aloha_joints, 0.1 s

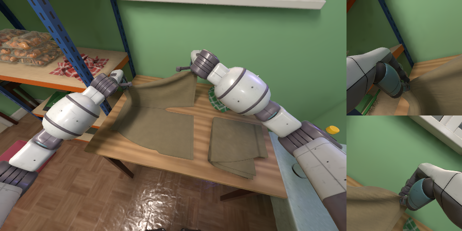R joints 78 34 -52 109 7 -78 59, 854 -117 993, 45 -4 -89, 89 -9 45, 0, tips 20 46 153, 30 62 155, 5 60 153. L joints 58 44 -34 106 10 -62 60, 843 298 891, 42 -4 -91, -88 -27 -39, 0, tips 22 -40 152, 29 -58 153, 5 -53 151. Torso joints 438. Base. Head 0 52. Camera 211 0 1386, 62 0 -78, 0 -100 0
[1.013, 0.771, -0.587, 1.854, 0.174, -1.089, 1.050, 0.00, 0.022, -0.040, 0.152, 0.029, -0.058, 0.153, 0.005, -0.053, 0.151, 1.357, 0.597, -0.900, 1.901, 0.117, -1.363, 1.036, 0.00, 0.020, 0.046, 0.153, 0.030, 0.062, 0.155, 0.005, 0.060, 0.153, 0.438, 0.000, 0.000, 0.000, 0.001, 0.902]

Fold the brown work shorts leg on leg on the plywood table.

[0.976, 0.793, -0.572, 1.897, 0.145, -1.068, 1.075, 0.00, 0.026, -0.073, 0.139, 0.028, -0.037, 0.143, 0.007, -0.049, 0.148, 1.337, 0.615, -0.899, 1.978, 0.087, -1.402, 1.054, 0.00, 0.026, 0.081, 0.138, 0.028, 0.036, 0.143, 0.006, 0.051, 0.148, 0.438, 0.000, 0.000, 0.000, 0.000, 0.901]
